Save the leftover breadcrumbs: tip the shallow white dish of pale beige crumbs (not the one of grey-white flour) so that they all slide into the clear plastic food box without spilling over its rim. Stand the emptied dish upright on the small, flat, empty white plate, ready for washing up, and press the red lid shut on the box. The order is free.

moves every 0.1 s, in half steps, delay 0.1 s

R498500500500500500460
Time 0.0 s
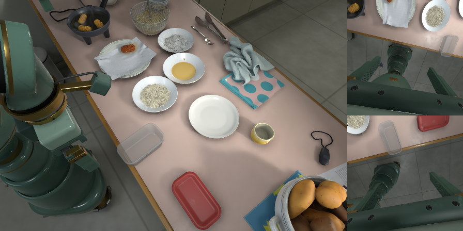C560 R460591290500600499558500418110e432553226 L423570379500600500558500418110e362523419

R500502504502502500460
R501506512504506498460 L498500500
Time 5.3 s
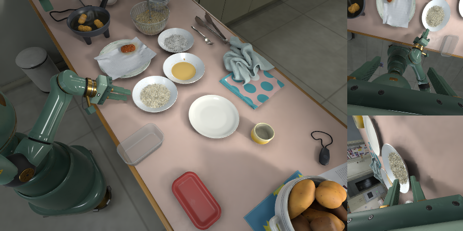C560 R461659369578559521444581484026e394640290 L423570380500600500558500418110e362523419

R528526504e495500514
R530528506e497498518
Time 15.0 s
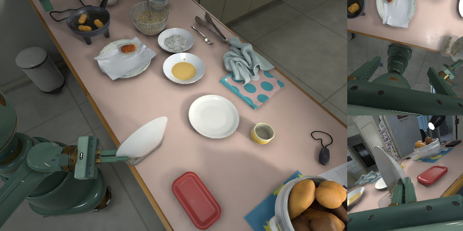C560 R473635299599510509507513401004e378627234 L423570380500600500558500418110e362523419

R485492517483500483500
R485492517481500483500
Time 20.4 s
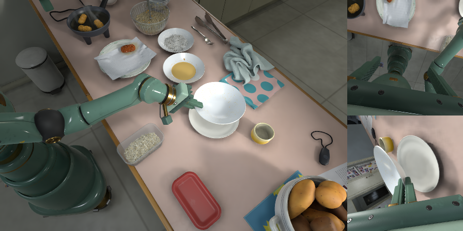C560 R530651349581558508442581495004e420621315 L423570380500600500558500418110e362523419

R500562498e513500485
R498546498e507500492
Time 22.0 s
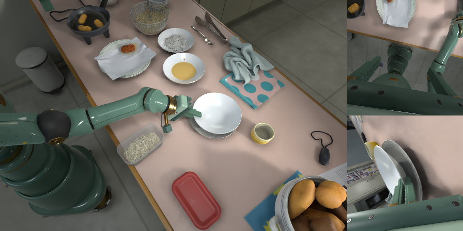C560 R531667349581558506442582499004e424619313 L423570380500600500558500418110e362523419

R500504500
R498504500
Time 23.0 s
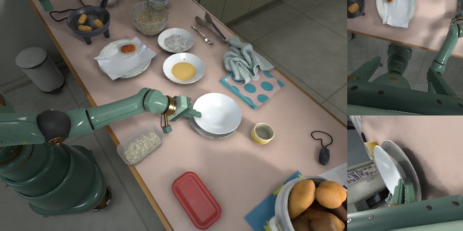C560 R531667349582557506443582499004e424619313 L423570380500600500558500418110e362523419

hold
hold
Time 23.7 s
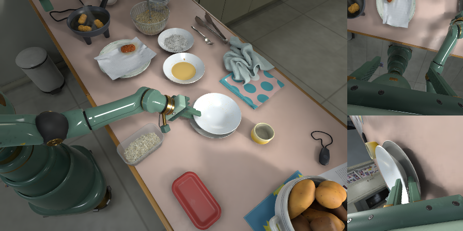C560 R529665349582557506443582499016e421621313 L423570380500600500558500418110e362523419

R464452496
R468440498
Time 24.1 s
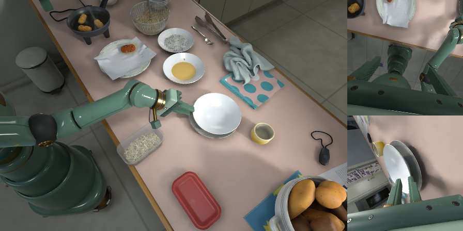C560 R521655349582557506443582499016e412626314 L423570380500600500558500418110e362523419

R494442472491498509540
R497462452485494515540
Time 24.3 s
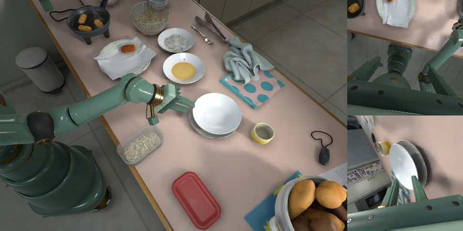C560 R520648347581559505442581497045e410626316 L423570380500600500558500418110e362523419

R500484434479492519540e521496487
R501500424475492524540e527494480
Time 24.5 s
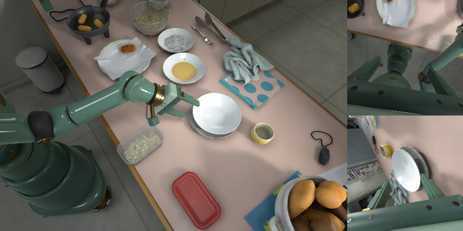C560 R520645341577564504437577490085e411626317 L423570380500600500558500418110e362523419

R503506418474492526500e531492482
R503506416474490526500e533490484
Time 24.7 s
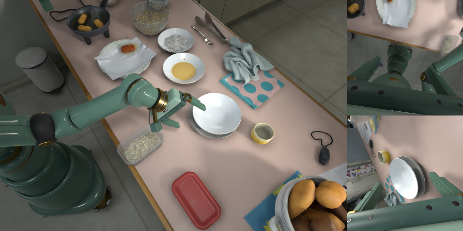C560 R520645333571570500431570482110e413625314 L423570379500600500558500418110e362523419

R501506416474490526500e533488482
R501504416474490526500e535486480
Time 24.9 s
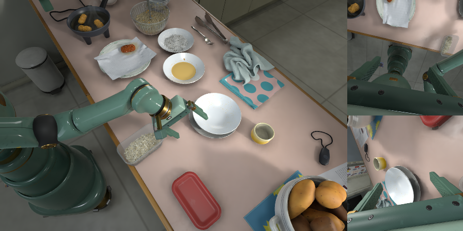C560 R521646324565576495426561472110e417625313 L423570380500600500558500418110e362523419

R499506416474490526500
R499504418474492526500
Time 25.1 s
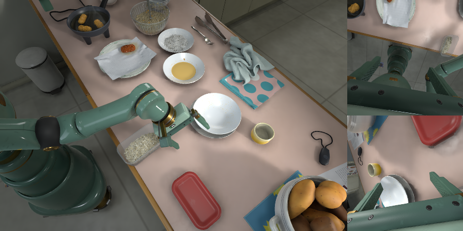C560 R521647316558581490422551464110e420623310 L423570380500600500558500418110e362523419

R501504416474492526500
R501502418474490526500
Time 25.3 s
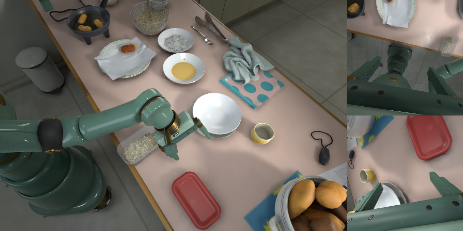C560 R521647307550585483419540457110e423622308 L423570380500600500558500418110e362523419

R499504416474490526500
R499502418475492524500
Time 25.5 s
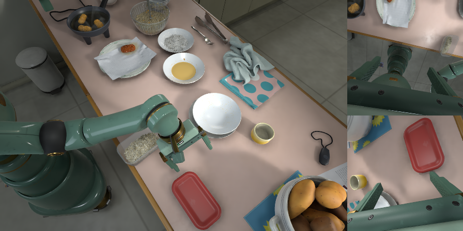C560 R521648298543587477418528451110e427620306 L423570380500600500558500418110e362523419

R499506420475492524500
R499510426477492521500
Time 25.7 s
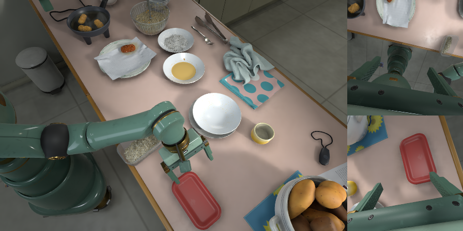C560 R521648290536588470417516446110e430618302 L423570380500600500558500418110e362523419

R500524442481494517500
R500538464489496511500
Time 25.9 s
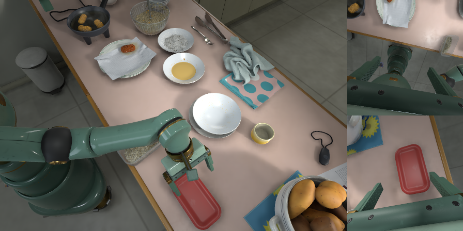C560 R521650282530588464418505443110e433616299 L423570380500600500558500418110e362523419

R499538484
R498530496e497506484
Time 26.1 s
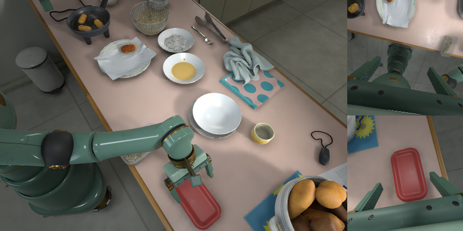C560 R521654279528588461418500442110e434616296 L423570380500600500558500418110e362523419

R498514500e497504488
hold
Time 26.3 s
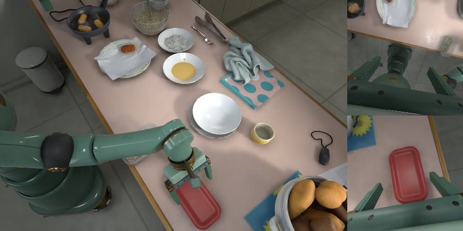C560 R521657279528588461419500442110e434617295 L423570380500600500558500418110e362523419

R500500500500500500500
hold
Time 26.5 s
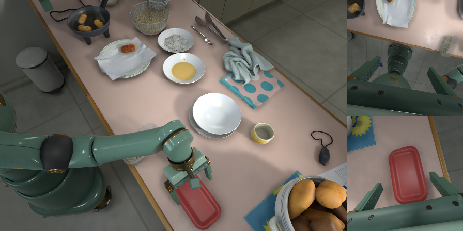C560 R521657279528588461418500442110e434617294 L423570379500600500558500418110e362523419

hold
R500508496
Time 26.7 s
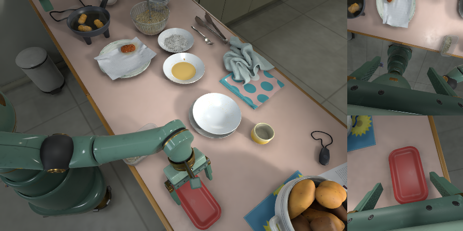C560 R521657279528588461418500442110e434617294 L423570380500600500558500418110e362523419

R501520490
R503530482
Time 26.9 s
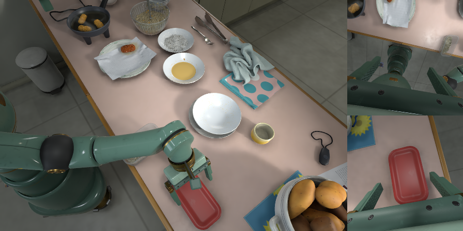C560 R521659278528588461418500442110e434617294 L423570380500600500558500418110e362523419

R507536480500502498500
R509538479
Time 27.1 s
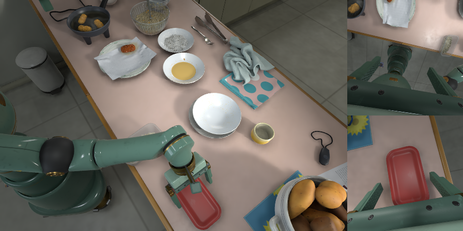C560 R522662276528588461418500442110e434617292 L423570380500600500558500418110e362523419

R509534483
R509528487
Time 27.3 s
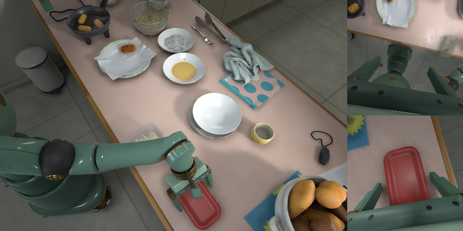C560 R523666274528588461418501443110e435616290 L423570380500600500558500418110e362523419

R507520492
R504510494
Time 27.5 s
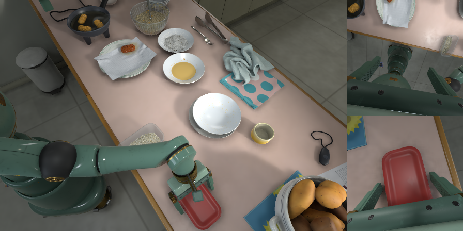C560 R524669273528588461418500443110e436615289 L423570380500600500558500418110e362523419

hold
hold
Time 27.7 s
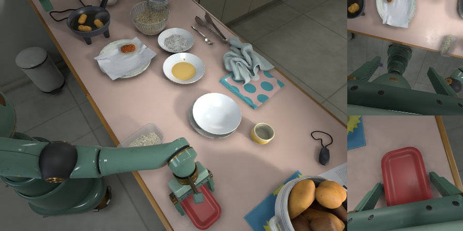C560 R524670273528588461418501443110e437615288 L423570380500600500558500418110e362523419

R498500500500500500460
R498500500500500500460
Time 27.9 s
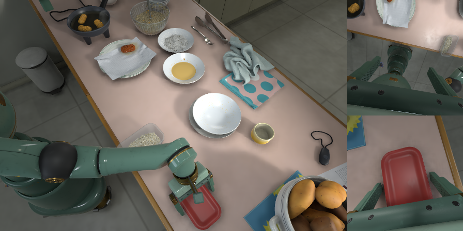C560 R524670273528588461418501443110e437615288 L423570380500600500558500418110e362523419

R500500500500500500460
R500500500500500500490
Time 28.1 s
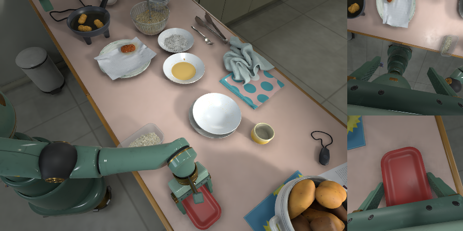C560 R524670273528588461418501443097e437615288 L423570380500600500558500418110e362523419

R500498500500500500490
R498492500500500500490
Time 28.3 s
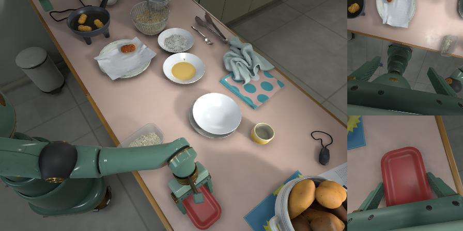C560 R524670273528588461418501443097e437614288 L423570380500600500558500418110e362523419

R498480500
R498458500
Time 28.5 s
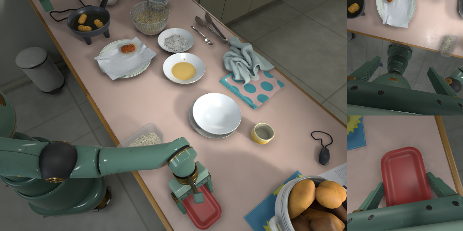C560 R524669273528588461418501443097e437615288 L423570380500600500558500418110e362523419

R500440500
R500440500500500500500
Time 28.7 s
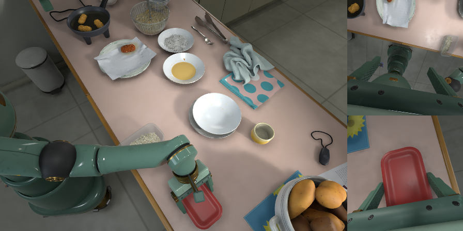C560 R524664273528588461418501443097e436615289 L423570380500600500558500418110e362523419

R500450500
R500472500
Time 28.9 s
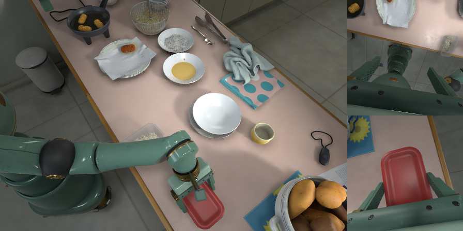C560 R524658273528588461418501443097e436615290 L423570380500600500558500418110e362523419

hold
R498498498
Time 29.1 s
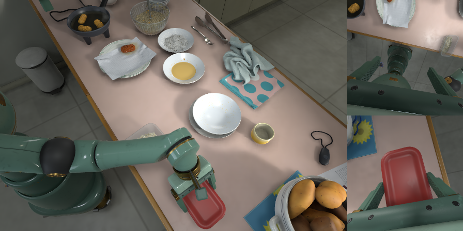C560 R524656273528588461418501443097e437614291 L423570380500600500558500418110e362523419

hold
hold
R494492506500494500500
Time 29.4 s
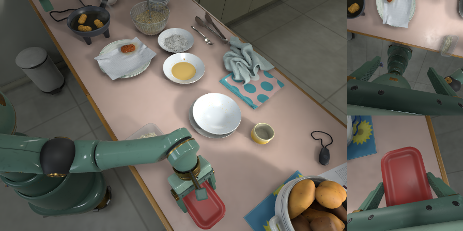C560 R524656273528588461418501443097e437614291 L423570380500600500558500418110e362523419

R491484513500488500500
R481474521500478498500
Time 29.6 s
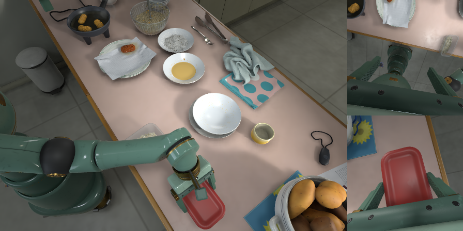C560 R524655273529588461419501442097e436615291 L423570380500600500558500418110e362523419

R474466528500470498500
R468466532500464500500e462536504
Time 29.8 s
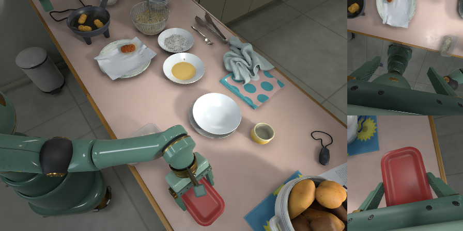C560 R522653275532588464423501436097e434618292 L423570380500600500558500418110e362523419

R466470534500462500500
R466482536500462500500
